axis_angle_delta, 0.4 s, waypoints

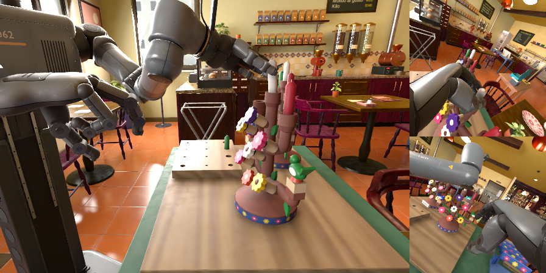R 568 -182 267, 28 45 -84, 72 49 50, 60, tips 17 9 123, 27 85 125, 6 85 125, -13 40 67. L 736 111 350, 86 19 -48, 23 -97 1, 17, tips 17 -25 123, 24 -57 125, 6 -59 124, -13 -40 66. Base. Camera 824 -410 369, -41 86 -31, 91 42 -2

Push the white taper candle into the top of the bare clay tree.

right position: 0.0 0.0 0.0; gripper: 6.0; thumb: 0.0 -0.1 0.0; index: 0.0 0.0 0.0; middle: 0.0 0.0 0.0; ring: 0.0 0.0 0.0
left position: 0.3 0.1 0.0; rotation: -0.33 0.94 -0.01 3.3; gripper: 0.0; thumb: 0.4 -3.4 -1.3; index: -0.1 1.5 -0.7; middle: 0.0 1.5 -0.7; ring: 0.0 0.0 -0.2
base: 0.0 0.0 0.1
